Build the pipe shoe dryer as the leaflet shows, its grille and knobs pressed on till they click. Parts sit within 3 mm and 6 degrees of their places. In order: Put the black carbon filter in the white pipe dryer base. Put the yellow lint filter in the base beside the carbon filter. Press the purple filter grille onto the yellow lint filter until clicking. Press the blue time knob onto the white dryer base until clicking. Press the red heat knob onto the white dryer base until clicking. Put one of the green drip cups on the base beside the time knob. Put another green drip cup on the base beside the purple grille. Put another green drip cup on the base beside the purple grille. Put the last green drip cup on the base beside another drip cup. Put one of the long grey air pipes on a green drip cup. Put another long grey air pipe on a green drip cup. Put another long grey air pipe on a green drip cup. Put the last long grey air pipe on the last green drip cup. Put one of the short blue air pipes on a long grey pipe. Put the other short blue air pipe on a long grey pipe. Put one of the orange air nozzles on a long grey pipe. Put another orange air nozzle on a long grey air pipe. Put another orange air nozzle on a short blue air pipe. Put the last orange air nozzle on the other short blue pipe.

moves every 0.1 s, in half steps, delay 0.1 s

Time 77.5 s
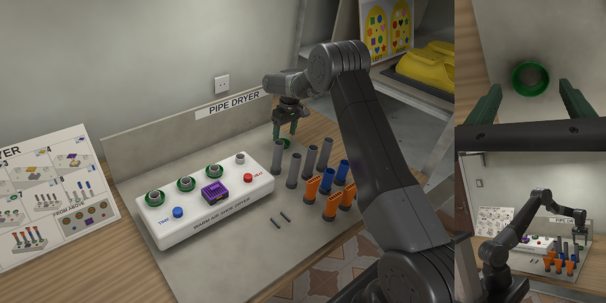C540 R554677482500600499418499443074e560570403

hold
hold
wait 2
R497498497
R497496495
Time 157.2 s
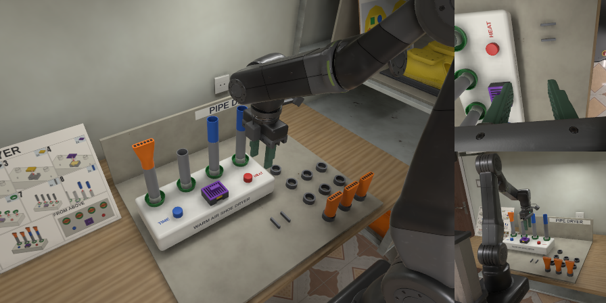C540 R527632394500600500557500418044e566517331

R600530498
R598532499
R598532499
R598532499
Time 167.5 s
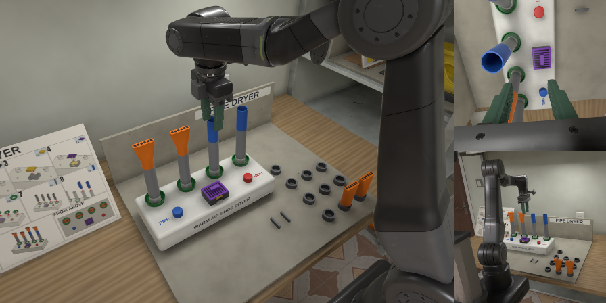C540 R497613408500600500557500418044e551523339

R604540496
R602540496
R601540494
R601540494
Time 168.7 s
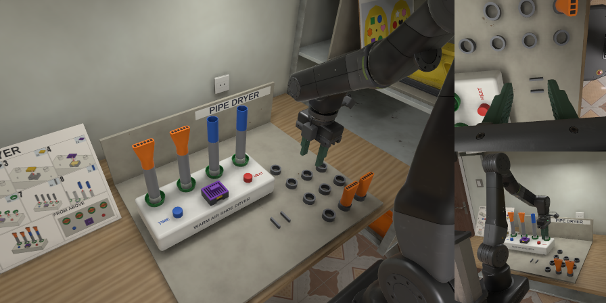C540 R563640405499600500557500418044e573518339

R599542495
R598542495
R590544497
R575544496
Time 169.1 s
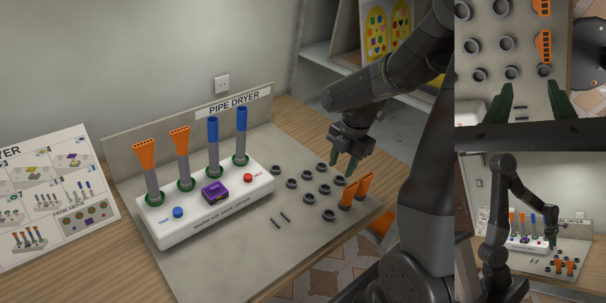C540 R584650404499600500557500418044e578520346

R551540498
R529534499
R512518499
R504504499
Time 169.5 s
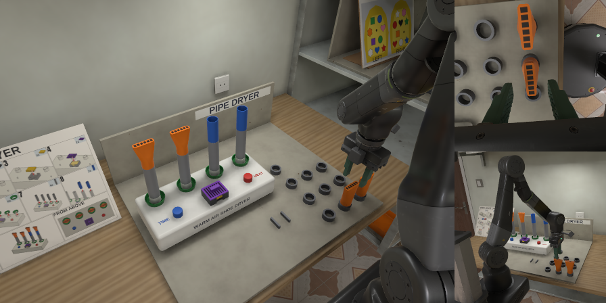C540 R592657404500600500557500418044e581522353

hold
hold
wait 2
R497500497
R495500497
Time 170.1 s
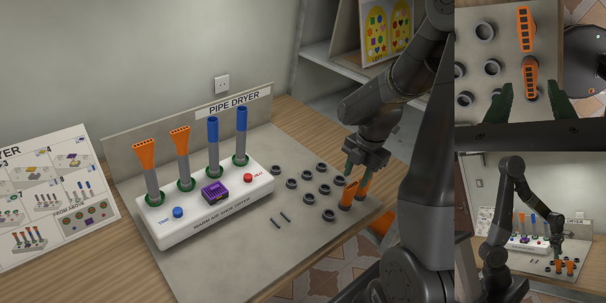C540 R592657404500600500557500418044e580522353

hold
hold
hold
R500514498
R500530498
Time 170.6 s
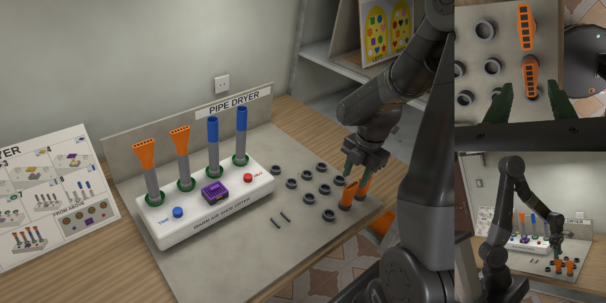C540 R592657404500600500557500418044e580522353

R500540498
R500540498
R500532498
R500524498
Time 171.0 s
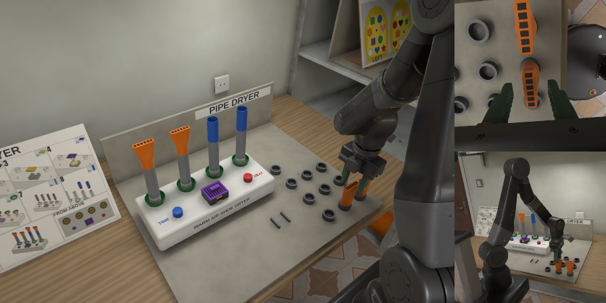C540 R592666404500600500557500418044e579527362

R500512498
hold
hold
R500498498500500500472
hold
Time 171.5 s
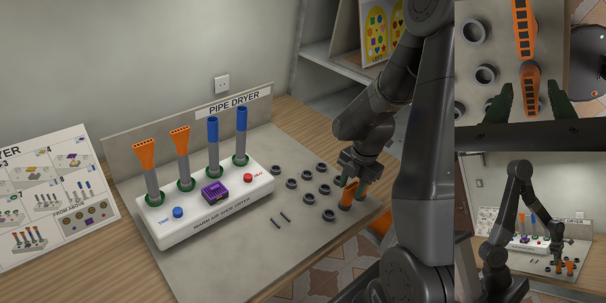C540 R592668404500600500557500418044e579527363

hold
hold
hold
hold
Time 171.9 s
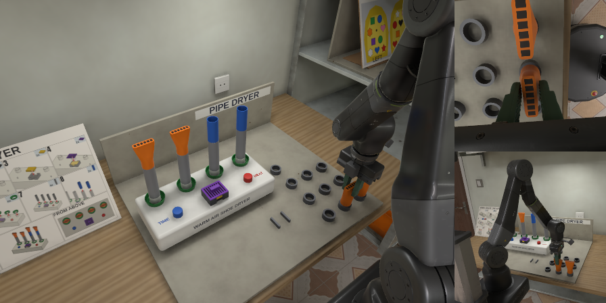C540 R592668404500600500557500418022e579527363

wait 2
R500476498
R498450499
R492426500
R482414500
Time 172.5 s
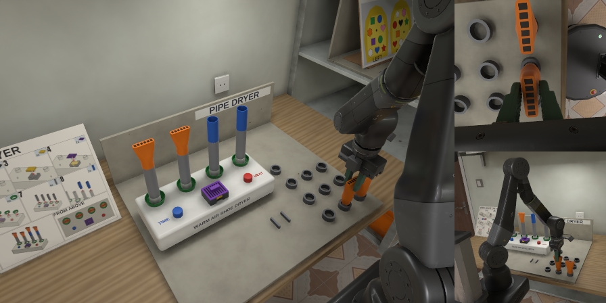C540 R591661404500600500557500418022e580525358

R460412505
R438418509
R423426512
R415434514
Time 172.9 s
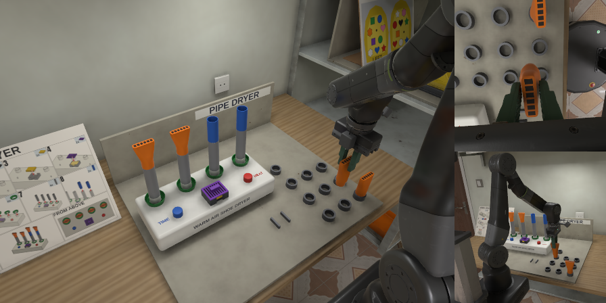C540 R579641406500600500557500418022e578518340

R409442516
R407446516
R407446516
R407446516
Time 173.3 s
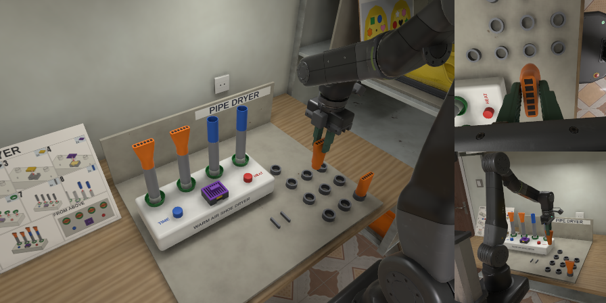C540 R559628410500600500557500418022e574517336

R407446514
R407446514
R407446516
R407446516
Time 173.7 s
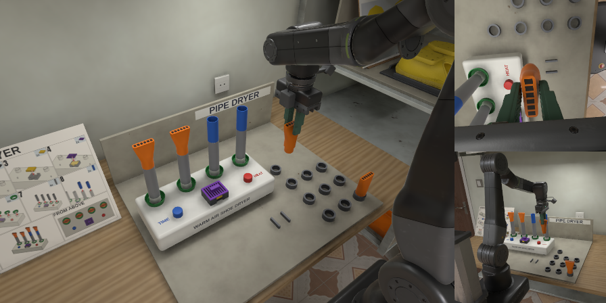C540 R541618413500600500557500418022e570518336

R407446516
R407446516
R409446514
R409446514
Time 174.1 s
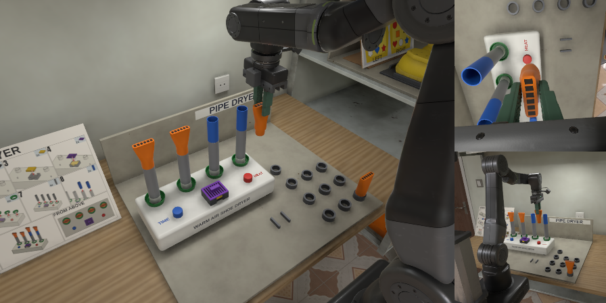C540 R518605418500600500557500418022e561520340

R407448516
R407454516
R415468514500500502500
R427484511
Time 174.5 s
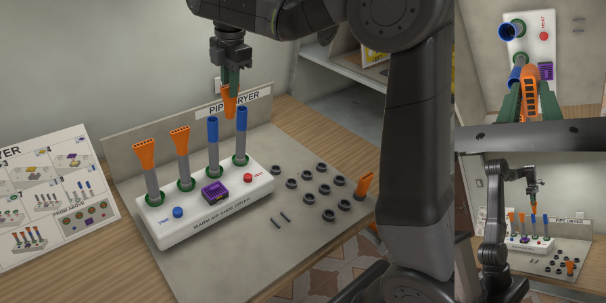C540 R497595421500600500557500418022e550526346

R452504507
R476520504
R492516502
hold
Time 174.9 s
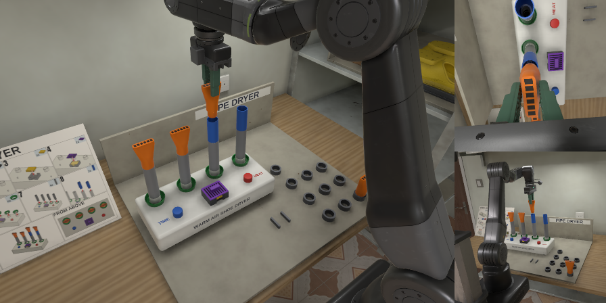C540 R490598423500600500557500418022e545528348

hold
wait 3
R506498499
hold
hold
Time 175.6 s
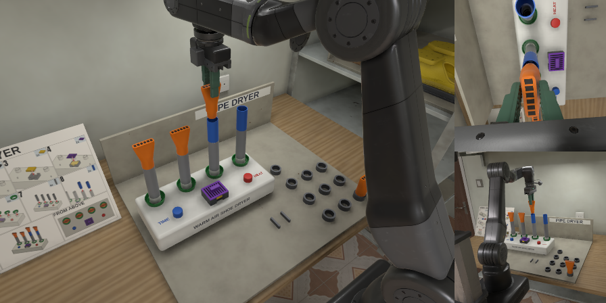C540 R490598423500600500557500418022e545528348

hold
R501500498
R501504498
R501508498
R501510498
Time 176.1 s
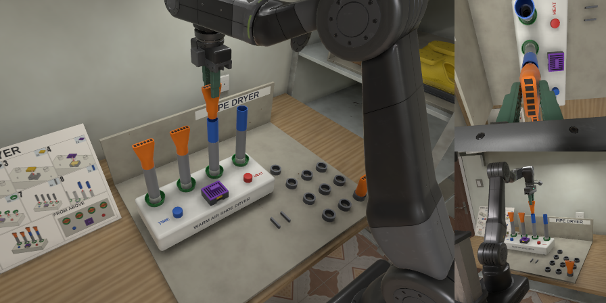C540 R490598423500600500557500418022e545528348

R501510498
R502510500
R502510500
R502508500
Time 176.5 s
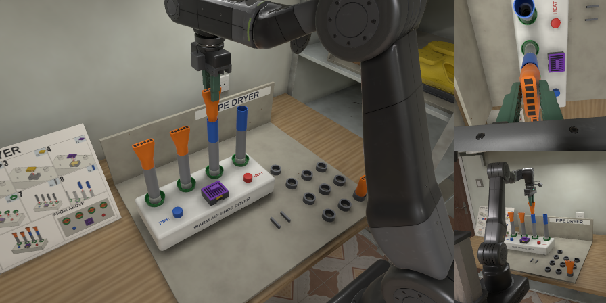C540 R490601423500600500557500418022e545529349

R501508498
R503510497
R503510497
R502508500500500500514
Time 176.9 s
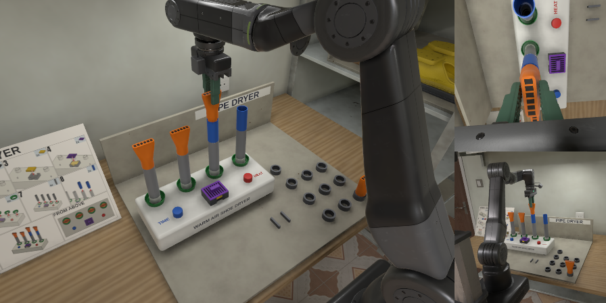C540 R490603423500600500557500418022e545529349

R502504500
hold
hold
hold
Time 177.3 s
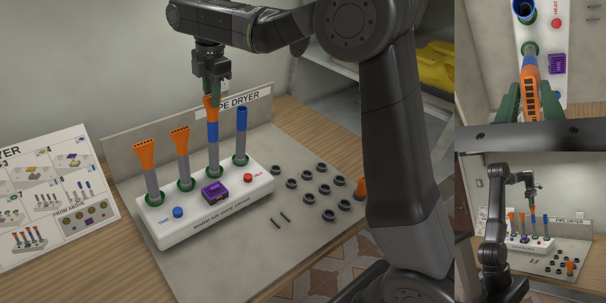C540 R490604423500600500557500418036e544529349

hold
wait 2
R501478498
R501456498500500500508
R509442496
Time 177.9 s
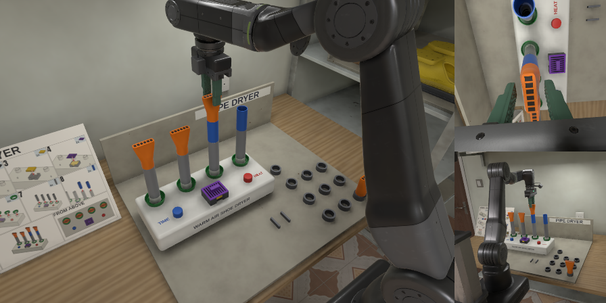C540 R490601423500600500557500418036e545529349

R521446493
R546464487
R569488479
R587512475
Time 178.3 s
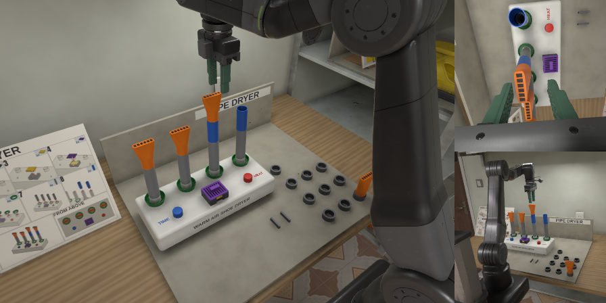C540 R499593420500600500557500418044e552524344

R592528474
R594540473
R592544472
R590546474
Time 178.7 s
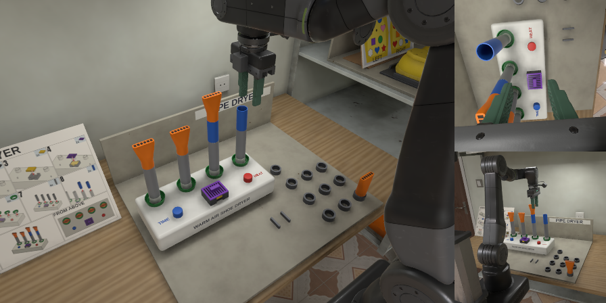C540 R519601414499600500557500418044e563519336

R589546478
R590548480
R590548482
R591548486
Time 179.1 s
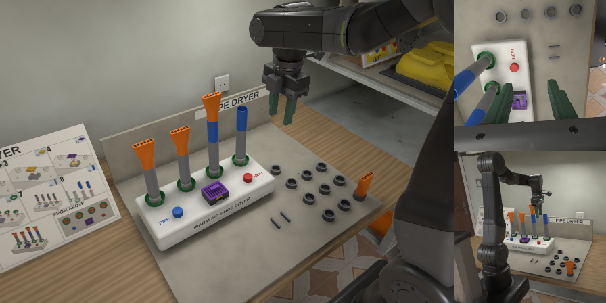C540 R539612410499600500557500418044e571517331

R592548490
R591548494
R592548496
R591548501
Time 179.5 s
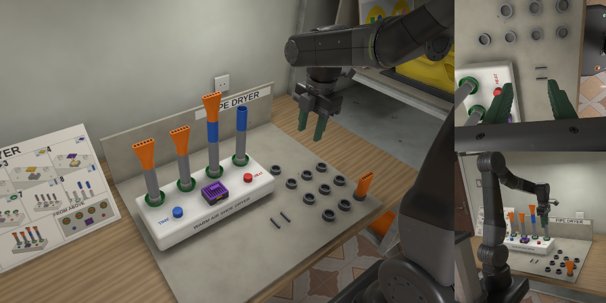C540 R556621409499600500557500418044e575516331

R592548505
R590548507
R591548509
R589550511
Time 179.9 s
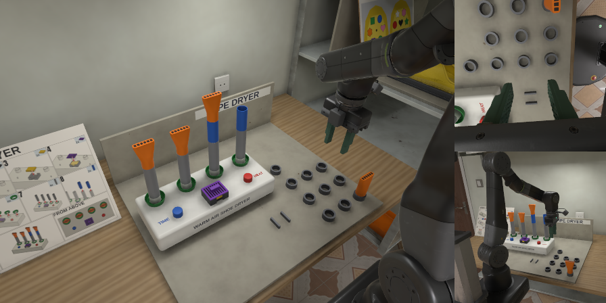C540 R579633410499600500557500418044e579517338

R589552511
R587554512
R581556511
R570558510
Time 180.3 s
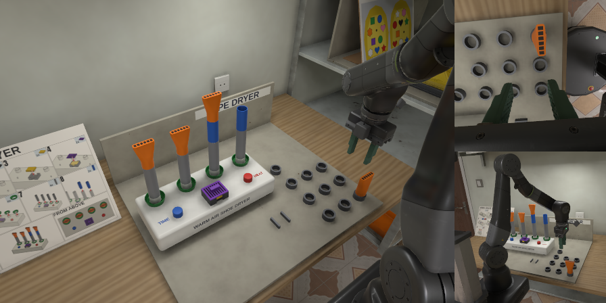C540 R598645413499600499557500418044e584521350

R555556507
R534548504
R516536500
R506518499
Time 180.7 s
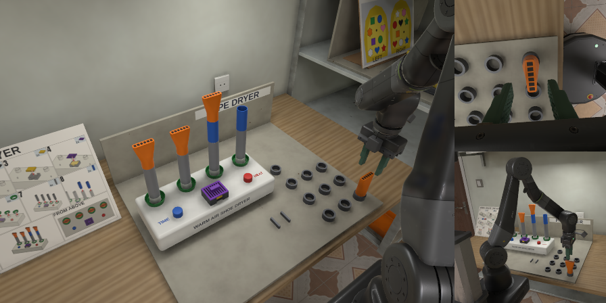C540 R606656415499600500557500418044e587525360

hold
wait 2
R500500498
R500508498
R500522498
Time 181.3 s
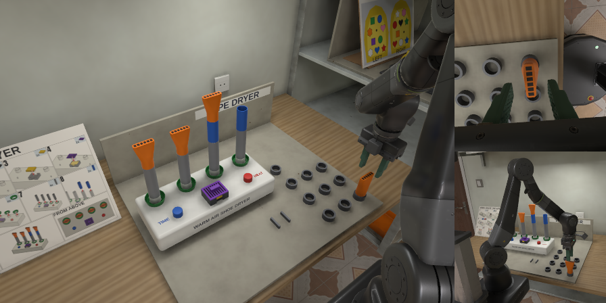C540 R607657414500600500557500418044e587526361

R497534497
R497540497
R500536498
R500528498
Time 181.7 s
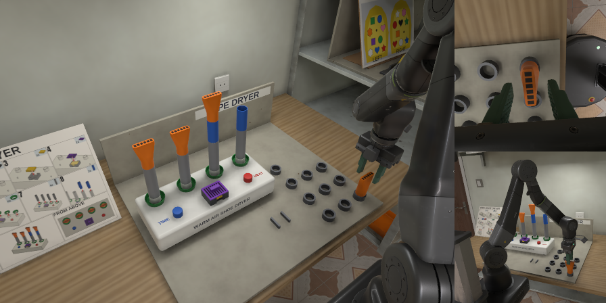C540 R606665414500600500557500418044e588530367

R500518498
hold
hold
R500498498502500500473
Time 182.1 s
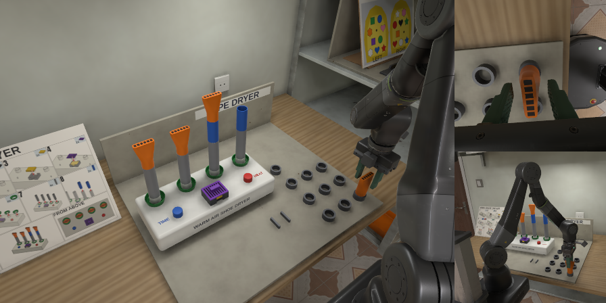C540 R607668414500600500557500418044e588531369

hold
hold
hold
hold
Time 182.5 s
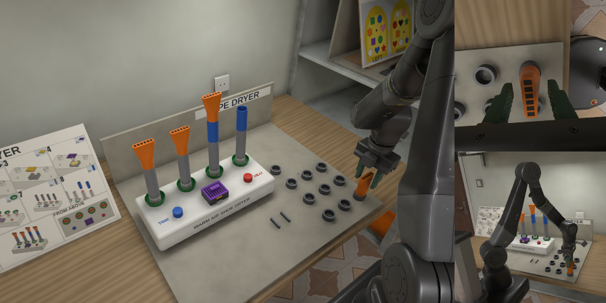C540 R607668414500600500557500418028e588531369

hold
hold
R500498498500502500494
hold
R498498499500500500500
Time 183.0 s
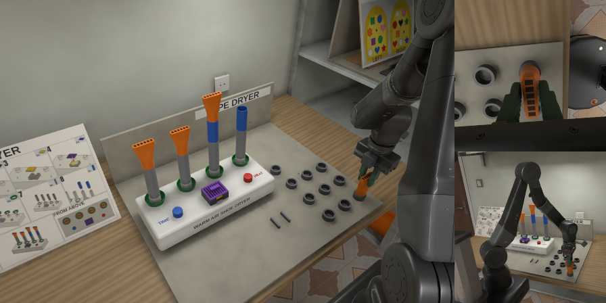C540 R607668414500600500556500417022e588531369

hold
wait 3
R497500497
hold
hold
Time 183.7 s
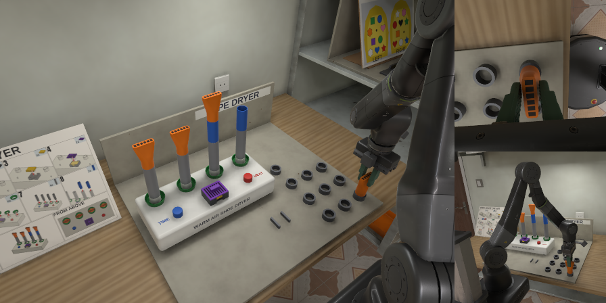C540 R606668414500600500556500417022e587531369

hold
R498476499
R498450499
R491428498
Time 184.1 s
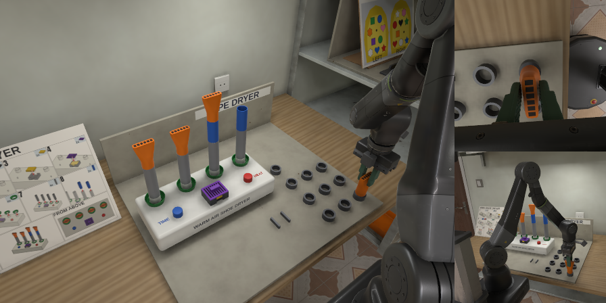C540 R606667414500600500556500417023e587530368

R482416502
R463412507
R445416511
R430426515
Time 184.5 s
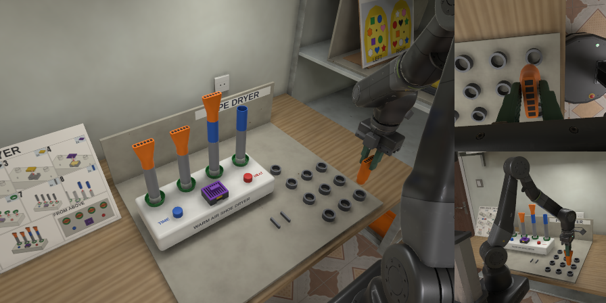C540 R600647416500600500556500417022e584522351

R419434515
R414440519
R412444519
R410446520
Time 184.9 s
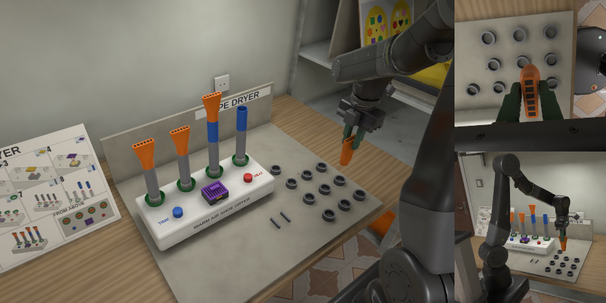C540 R583633420500600500556500417022e578519345

R410444520
R412444519
R412446519
R412446519
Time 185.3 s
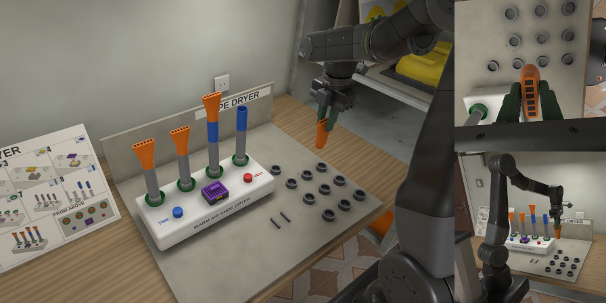C540 R563621424500600500556500417022e573519343

R412446519
R412446519
R412446519
R412444519
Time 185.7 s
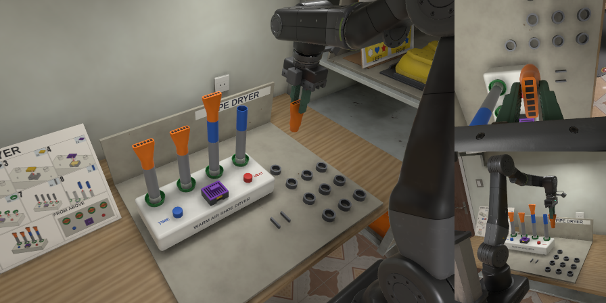C540 R544609429500600500556500417022e567521345

R412444519
R410448518
R412452517
R420468517
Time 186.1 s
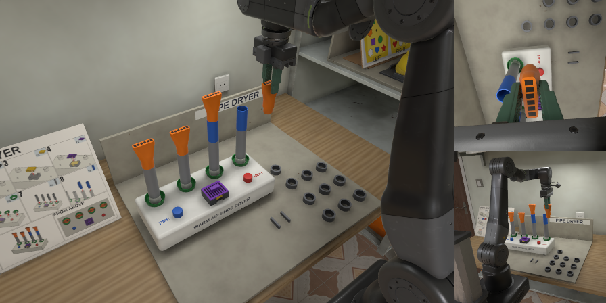C540 R524598433500600500556500417022e558524350

R431486514
R455506509
R476518504
R494514501
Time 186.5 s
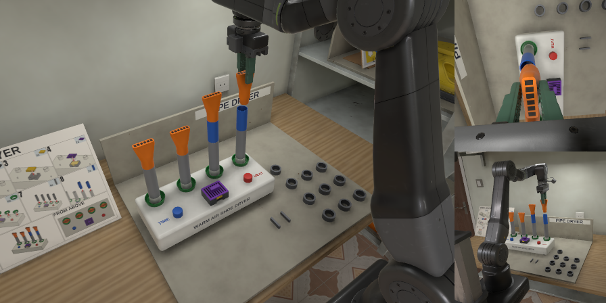C540 R511596436500600500556500417022e552528354

hold
R501500498
hold
R501500498
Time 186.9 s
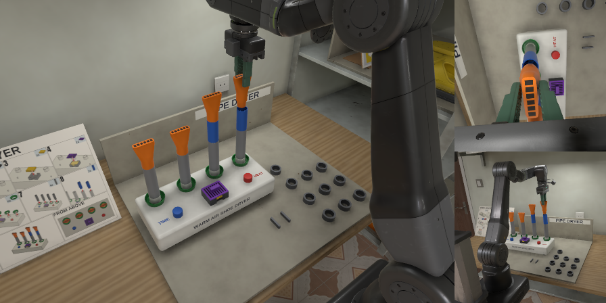C540 R510598437500600500556500417022e552528354

R504502499
R504506501498500500500
R504510501
R504512499
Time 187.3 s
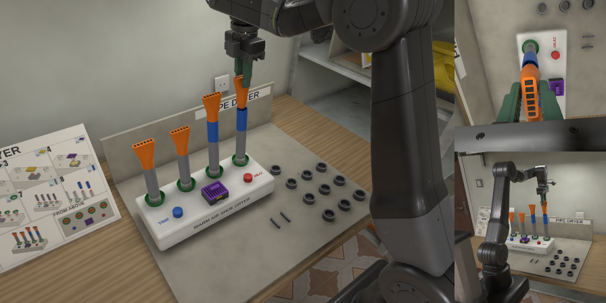C540 R511599437500600499556500417022e552529355

R501510498
R501508498
R501510498
R501510498
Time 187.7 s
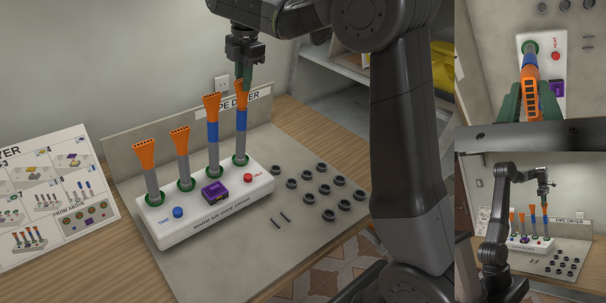C540 R511601437500600499556500417022e552529355

R501510498
R501510498
R501508498500500500514
R501504498
